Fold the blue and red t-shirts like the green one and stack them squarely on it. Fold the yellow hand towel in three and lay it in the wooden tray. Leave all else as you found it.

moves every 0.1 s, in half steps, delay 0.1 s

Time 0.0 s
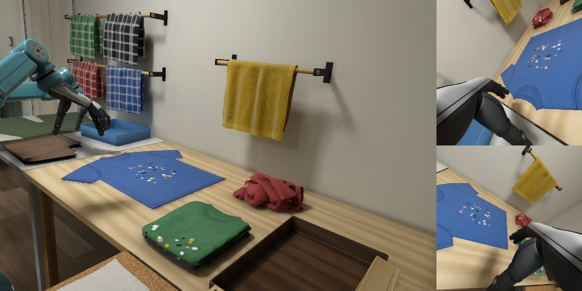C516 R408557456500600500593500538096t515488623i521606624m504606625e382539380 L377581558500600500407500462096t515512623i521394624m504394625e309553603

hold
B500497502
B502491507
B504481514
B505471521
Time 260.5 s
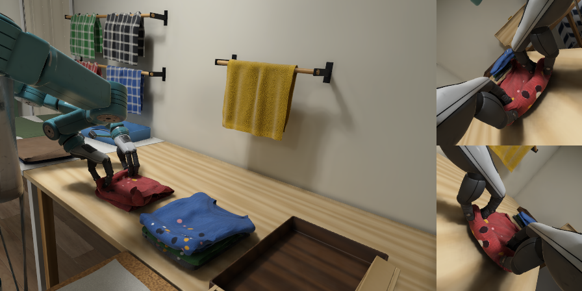C516 R418604473520598495595479475006t517538623i522559625m505559625e435533443 L432604499515598486429521568004t516461623i520442625m505442625e344541513

R504468499e509470510 L504468499
R506466498e511466509 L506466498
R508464500500498500500e515464508 L508464500500498500500
R513460500e518462505 L513460500
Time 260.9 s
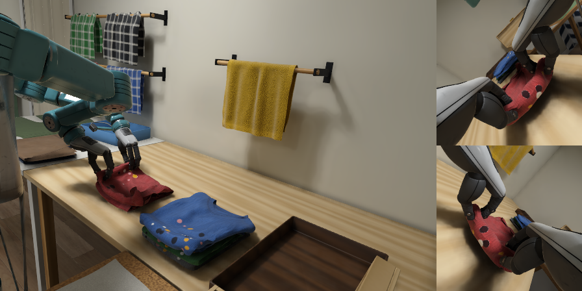C516 R419597473520598495595479475006t517538623i522559625m505559625e437526445 L433597499516598486429521568003t516461623i520442625m504442625e343538515

R519458500500496500500e521460502 L515458502498496501500
R521456502500496500500e523460499 L517456501498496501500
R521456502498496501500e524460497 L520454502500494500500
R524454503498494499500e524458495 L520454504500494500500
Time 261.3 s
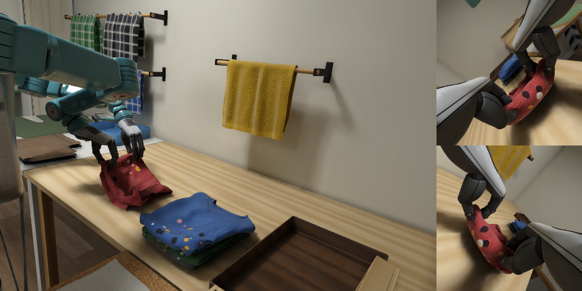C516 R423588473520598496595479478006t517538623i522559625m505559625e442518445 L437588499516598486427521565003t516461623i520442625m504442625e344534517

R524454503499494498500e522456495 L519454507500494500500
R524454503500494500500e523454493 L519454507500494500500
R524456503500494500500e519444494 L515456508500494500500
R522456504500494500500e517444493 L513456509500494500500
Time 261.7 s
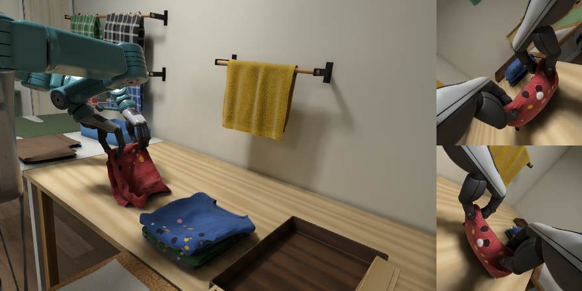C516 R428578474520598496596479482006t517538623i522559625m505559625e447509444 L441578500516598487424521562003t515461623i520442625m504442625e346528519

R520458504500492500500e511446495 L511458509500492500500
R519458507500492500500e508444493 L509458510500492500500
R519460507499492498500e508448491 L507460510500492500500
R518460505499492498500e509458489 L507460510499492498500
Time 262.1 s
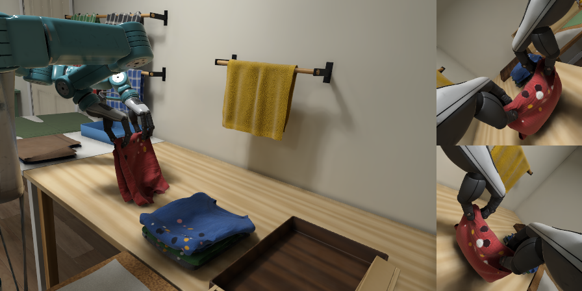C516 R432569475521598498597479488006t517538623i522559625m505559625e449497443 L443569502517598488421521558003t515461623i520442625m504442625e347523521

R516460505499490498500 L507460510499490498500
R517460507499490498500m500493497 L507460510499490498500
R517460509499490498500 L507460510499490498500
R519462509499488498500 L507462510499488498500
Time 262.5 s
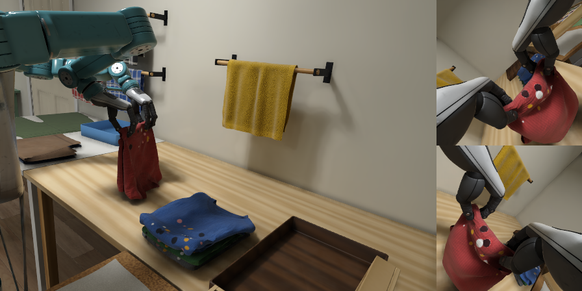C516 R436560476522598499597478495006t517538623i522559625m504559625e452489440 L445560505519598488418522552003t515461623i520442625m504442625e346519522

R519462509499488498500 L508462512499488498500
R517462507499488498500 L506462513499488498500e499472509
R517462509499488498500 L506462513499488498500
R516462510501486498500 L505462511499486498500
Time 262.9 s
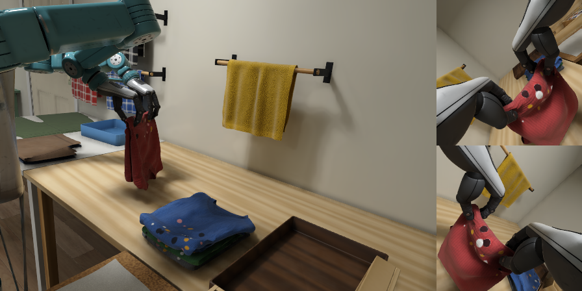C516 R440552478523597501597477503006t518538623i522559625m504559625e454483436 L446552507521597490413523544003t515461623i520442625m504442625e345514524

R512474507501490498500 L504474507498490499500
R505488503 L501490504
L501498502
hold
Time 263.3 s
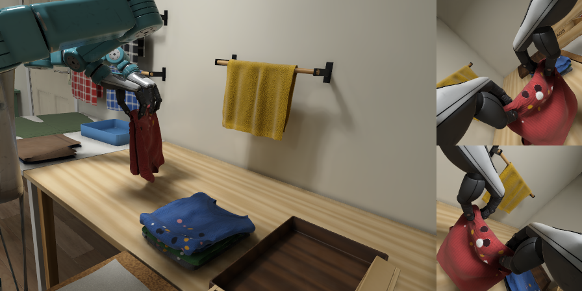C516 R442548479524597502597476509006t518538623i522559625m504559625e456479433 L447548509522597490411524539003t515461623i520442625m504442625e345511525

hold
hold
hold
hold
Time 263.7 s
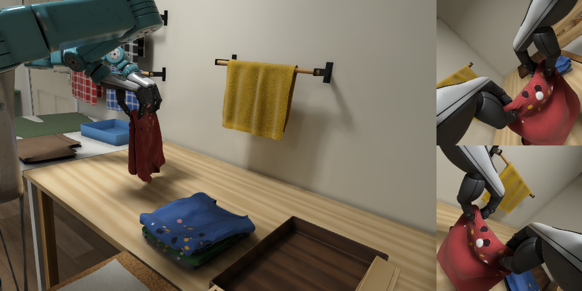C516 R442548479524597502597475509006t518538623i522559625m504559625e456479433 L447548509522597490411524539003t515461623i520442625m504442625e345511525

hold
hold
hold
hold
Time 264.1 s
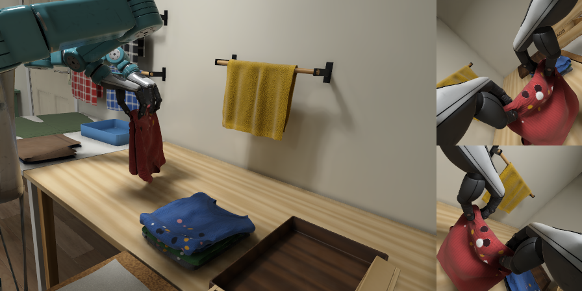C516 R442548479524597502597475509006t518538623i522559625m504559625e456479433 L447548509522597490411524539003t515461623i520442625m504442625e345511525

hold
hold
hold
hold
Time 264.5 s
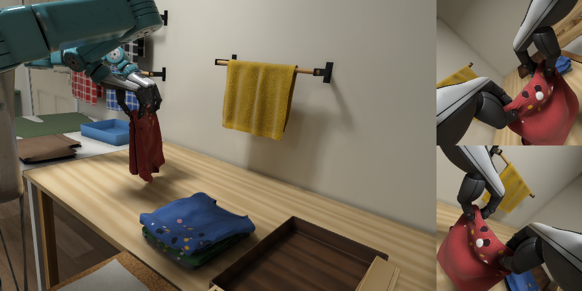C516 R442548479524597502597475509006t518538623i522559625m504559625e456479433 L447548509522597490411524539003t515461623i520442625m504442625e345511525

hold
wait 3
R507488508499488498500 L495488510499488498500
R516476518499476498500e508472479 L489476518499476498500
R517470522501472498500 L486470521499472498500
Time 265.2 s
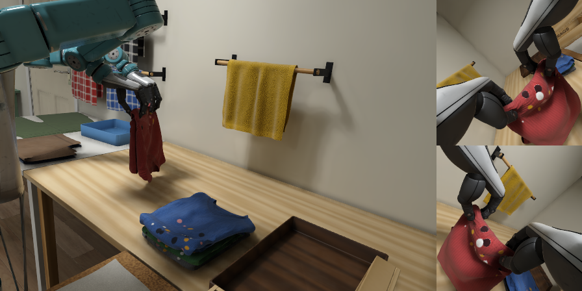C516 R443546481525597504596475514006t518538623i522559625m504559625e456478432 L446546510523597491409525534003t515461623i520442625m504442625e344510526

R517470520501472498500 L487472521499472496500
R517472520501472498500 L489472520499472496500
R517474522501472498500 L489472520499474496500
R517476520501472498500 L489476518501474498500e481470508
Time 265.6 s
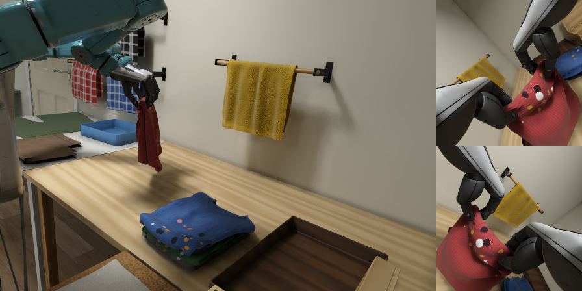C516 R447540486525596509590473533006t519538623i522559625m504558624e459472426 L444540515527596496405527515003t514461623i520442625m504442625e337505529

R518476519501472496500 L488478516501472498500e481470506
R518478519501472498500 L490478514499472498500
R517480520503472497500 L490480514499472498500
R517484520503472497500 L491484511499472498500
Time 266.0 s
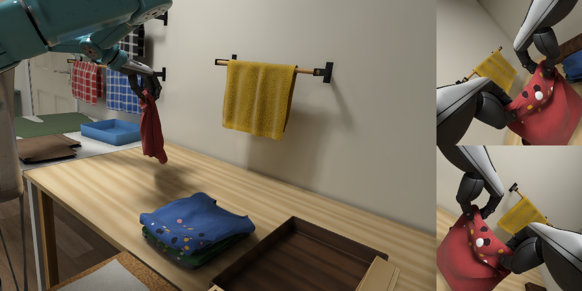C516 R451535490525596515581471551006t519538623i522559625m504558624e463470420 L441535518529596502404529496003t514461623i520442625m504442625e333499530

R517486520501474498500 L492486509501472496500
R517486520501474498500 L492486507501474496500
R517488520503472497500 L491488505501474498500
R515488521504472499500e514502471 L491488505501472498500
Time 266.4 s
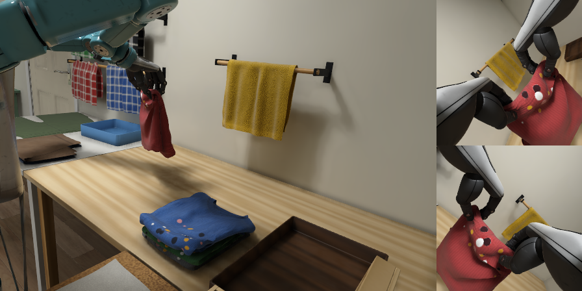C516 R454532495523595521569468565005t520538623i522559625m504558624e467470413 L440532520531595508408532477003t514461623i520442625m504442625e332498530

R515490521504474499500e513502473 L493488504501472496500
R515488523503474497500e513506475 L493490504501472496500
R513490523503472497500e513506475 L491490505501474498500
R513490523504472499500 L493490504502474499500
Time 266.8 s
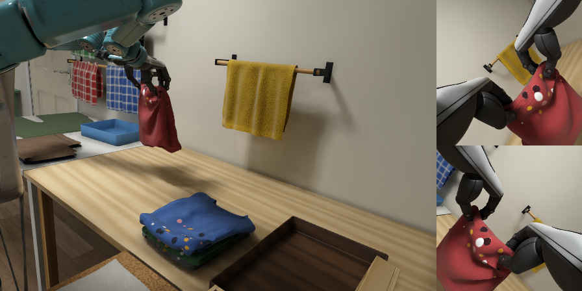C516 R457530500520594528554466577005t520538623i522559625m504558624e470471407 L438530522531594515416534459003t513461623i520442625m504442625e333498530

R513490523504474499500 L493490504501474498500
R511492524502474499500 L493492504501472498500e517492495
R510492524504472499500 L493492504503472497500e522486491
R510492524504472499500 L495492504504474499500
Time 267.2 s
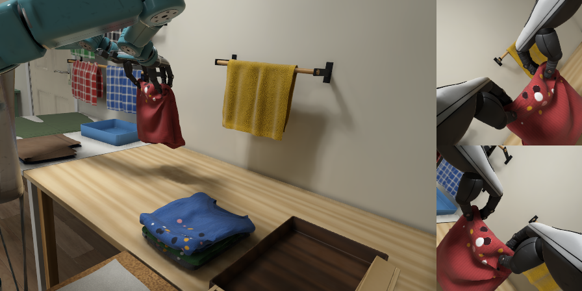C516 R459528505515593533538464585005t520538623i522559625m504558624e472472404 L436528523529593522426536443003t513461623i520442625m504442625e336497529

R510492524504474499500 L494494502502474499500
R510496526502474499500 L494496502501472498500
R508496527502472499500 L496494501503472497500
R508494527504472501500 L497494503504474499500
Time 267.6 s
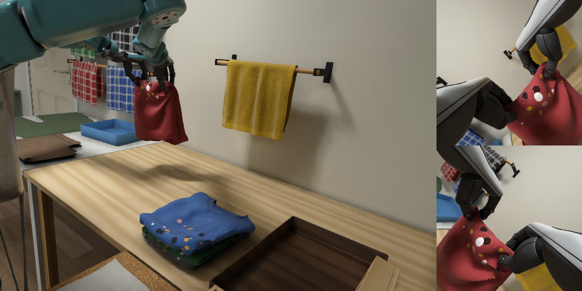C516 R461527511508593537520462591005t521538623i522559625m504557624e473473403 L435527524526592529439538430003t513460623i520442625m504442625e341496527

R508494525504474501500 L496496501504474499500
R505496524504476499500 L498496501502476499500
R498502521500476500500 L498498501502478499500
R505498522504482499500e464460534 L500498500502482499500
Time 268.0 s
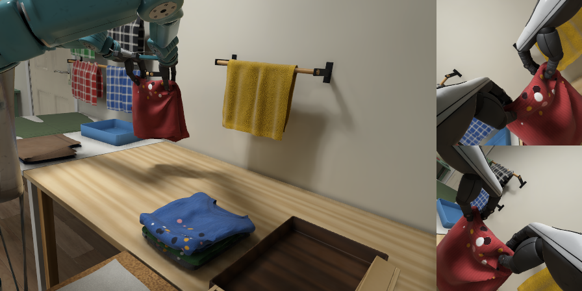C516 R462526516501592540502460592005t521538623i522559625m504557624e471470406 L434526524520592535453540421003t513460623i520442625m504442625e348495524

R511490524506490498500e504518511 L498498499502484499500
R507498515502488501500e536566493 L499500498502486499500
R503500510501484502500 L504500499502488499500e517492488
R500498508502486499500 L502500499502488499500
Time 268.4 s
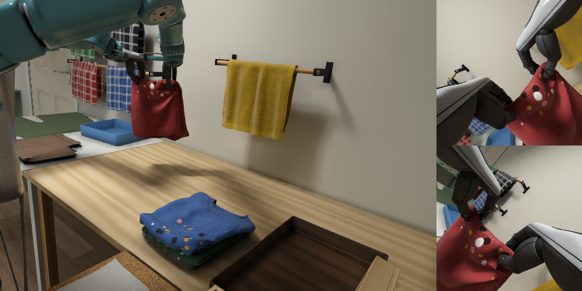C516 R463526520497591541493458591005t521539623i522559625m504557624e470471409 L434526524517591538463542417003t513460623i520442625m504442625e352495522

R502498506502492499500
R501500502 L498500501
hold
hold
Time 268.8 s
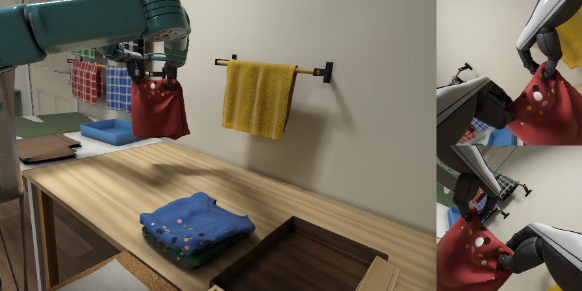C516 R463525521495591542489458590005t521539623i522559625m504557624e473480409 L434525524515591539466542416003t513460623i520442625m504442625e354494520

hold
hold
hold
hold
